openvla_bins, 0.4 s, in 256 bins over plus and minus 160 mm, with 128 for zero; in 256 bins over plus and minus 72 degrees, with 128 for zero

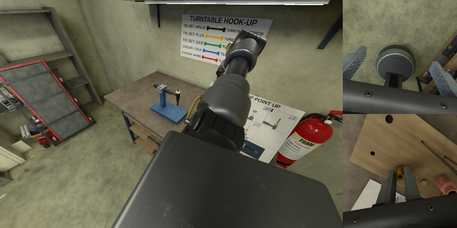R 332 -82 884, 0 73 69, 99 -10 11, 15. L -562 198 286, 0 73 68, 41 -62 67, 110. Base. Head -66 43. Camera 1444, 0 -73 -68

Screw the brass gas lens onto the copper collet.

124 105 112 128 128 128 0 128 128 128 128 128 128 255 128 128 128 128 128
